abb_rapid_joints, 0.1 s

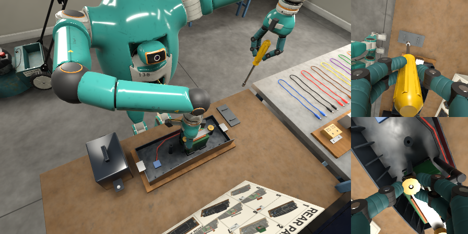R joints 102 35 -87 82 102 -80 -87, 481 -20 150, -2 1 -100, -90 44 2, 13, tips 0 -15 144, 12 17 146, -12 13 145. L joints 109 87 -72 103 -64 106 54, 391 318 364, 0 0 -100, 99 16 0, 13, tips 0 16 145, 12 -12 145, -12 -16 146. Torso joints 486. Base. Camera 704 -228 742, -46 31 -83, 47 88 6
T_ROB_R: MoveAbsJ [102.5,34.8,-86.6,82.1,102.5,-80.1,-87.4], vmax, fine, tool0;
T_ROB_R: g_MoveTo 13.1;
T_ROB_R: Set_thumb [0.0,-15.3,144.1];
T_ROB_R: Set_index [11.5,16.7,146.2];
T_ROB_R: Set_middle [-11.5,13.1,145.2];
T_ROB_L: MoveAbsJ [109.2,86.6,-72.2,103.1,-64.3,105.8,54.0], vmax, fine, tool0;
T_ROB_L: g_MoveTo 12.9;
T_ROB_L: Set_thumb [0.0,16.0,144.8];
T_ROB_L: Set_index [11.5,-11.7,144.8];
T_ROB_L: Set_middle [-11.5,-16.4,145.6];
Set_torso [485.8];
Set_base [0.0,0.0,0.0];

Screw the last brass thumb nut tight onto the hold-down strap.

T_ROB_R: MoveAbsJ [104.5,36.1,-89.3,84.2,104.2,-77.4,-57.0], vmax, fine, tool0;
T_ROB_R: g_MoveTo 0.1;
T_ROB_R: Set_thumb [0.0,6.2,133.6];
T_ROB_R: Set_index [11.5,-3.2,137.7];
T_ROB_R: Set_middle [-11.5,-0.5,139.2];
T_ROB_L: MoveAbsJ [109.4,86.7,-72.1,103.3,-64.1,105.9,54.2], vmax, fine, tool0;
T_ROB_L: g_MoveTo 0.0;
T_ROB_L: Set_thumb [0.0,-3.1,135.8];
T_ROB_L: Set_index [11.5,-1.2,140.7];
T_ROB_L: Set_middle [-11.5,3.5,136.6];
Set_base [-0.1,-0.1,0.0];
